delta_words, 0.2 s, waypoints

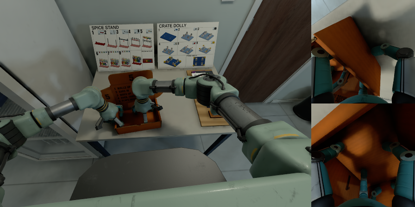R -63 665 399, -1 100 0, -76 -1 -65, 89, tips 0 -53 146, 47 27 146, -43 27 146. L -199 663 364, 30 95 5, -94 30 -18, 38, tips 0 27 133, 23 -13 133, -23 -13 133. Base. Head -6 54. Camera 682, 0 81 59, 100 0 0

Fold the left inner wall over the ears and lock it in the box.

R right 2 down 16 near 2 tipaway 1 cw 1 open 1t500500500i496507502m497497501 L left 2 up 32 near 2 tipnear 2 tipleft 9 close 2t500499499i500500500m501500500
